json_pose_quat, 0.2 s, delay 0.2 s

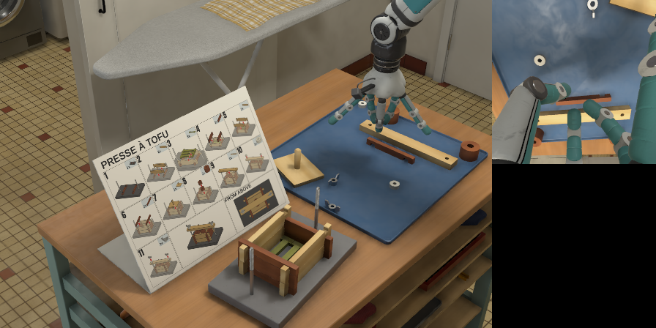R 583 -53 150, -1 0 -100, 37 -93 -1, 23, tips 0 -20 147, 111 -36 131, 12 16 147, -11 16 146, -111 -36 131. Base. Camera 15 1333 1086, 46 -67 -59, -82 -57 -1
{"arm": {"position": [0.583, -0.053, 0.150], "rotation": [0.003, -0.982, -0.191, 0.004], "gripper": 0.023, "thumb": [0.000, -0.020, 0.147], "index": [0.111, -0.036, 0.131], "middle": [0.012, 0.016, 0.147], "ring": [-0.011, 0.016, 0.146], "little": [-0.111, -0.036, 0.131]}, "base": [0.000, 0.000, 0.000]}

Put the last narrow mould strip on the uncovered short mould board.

{"arm": {"position": [0.582, -0.143, 0.100], "rotation": [0.000, -0.999, 0.054, 0.000], "thumb": [0.000, -0.020, 0.146], "index": [0.112, -0.037, 0.129], "middle": [0.011, 0.016, 0.146], "ring": [-0.012, 0.016, 0.146], "little": [-0.113, -0.037, 0.128]}}
